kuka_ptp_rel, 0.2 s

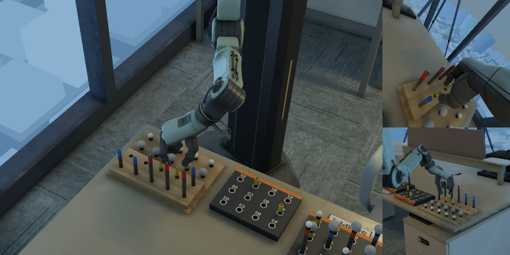R joints -47 8 94 -41 -96 78, 499 252 92, 5 -4 -100, 79 -61 7, 14, tips 20 33 148, 21 79 150, 8 52 89, -13 48 79. Torso joints 711. Camera 1146 1079 1204, -47 -56 -68, -76 64 0

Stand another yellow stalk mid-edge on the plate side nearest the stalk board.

PTP_REL {A1 0.01, A2 -0.05, A3 -0.13, A4 0.01, A5 0.14, A6 0.12}
GRIP(14.0)
SET_torso({t1 -9.6})
